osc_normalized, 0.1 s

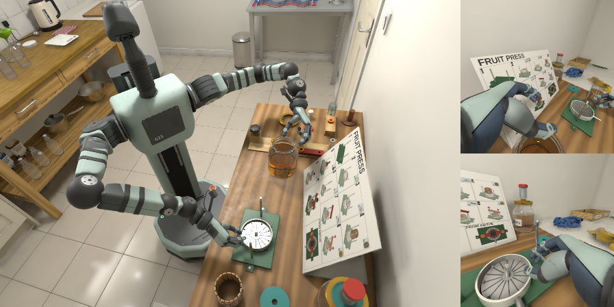R 576 32 74, 27 70 -66, 96 -25 13, 14, tips 13 25 105, 20 52 106, 5 51 105, -9 35 50. L 438 363 218, 19 -80 -57, -97 -24 1, 56, tips 13 -5 104, 20 -73 105, 6 -73 105, -8 -34 55. Base. Camera 920 -127 894, -61 29 -74, 53 84 -10

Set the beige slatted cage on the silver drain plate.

[0.078, -0.116, 0.030, -0.008, 0.041, -0.037, 0.27, 0.000, -0.007, 0.000, -0.001, 0.009, 0.004, 0.000, 0.012, 0.000, 0.000, -0.004, 0.011, 0.000, 0.000, 0.000, 0.000, 0.000, 0.000, -0.38, 0.000, 0.000, 0.000, 0.000, 0.000, 0.000, 0.000, 0.000, 0.000, 0.000, 0.000, 0.000, 0.000, 0.000, 0.000]
